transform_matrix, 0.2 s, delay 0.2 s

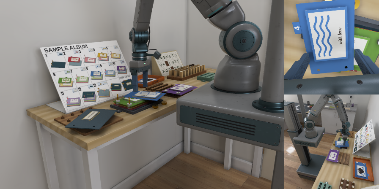R 466 22 71, -2 5 -100, -22 97 5, 90. Base. Camera -168 797 338, 60 -74 -29, -78 -62 -4
matrix: -0.974 -0.224 -0.016 0.466 -0.225 0.973 0.046 0.022 0.005 0.049 -0.999 0.071; gripper: 0.090
base: 0.000 0.000 0.000

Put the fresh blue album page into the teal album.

matrix: -0.974 -0.226 -0.008 0.467 -0.226 0.974 0.008 0.025 0.006 0.010 -1.000 0.069
